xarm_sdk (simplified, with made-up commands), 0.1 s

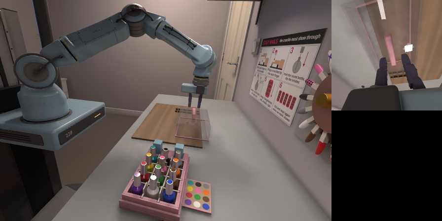R 637 185 121, -1 -1 -100, -100 -1 1, 28. Base. Camera 604 -494 342, -14 92 -36, 98 18 6
arm.set_servo_cartesian([637.2, 185.3, 121.4, 179.6, -0.5, -89.6])
arm.set_gripper_position(336)
base.move(0.0, 0.0, 0.0)

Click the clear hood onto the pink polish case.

arm.set_servo_cartesian([638.9, 187.9, 116.3, 179.7, -0.3, -89.5])
base.move(0.0, -0.1, 0.0)
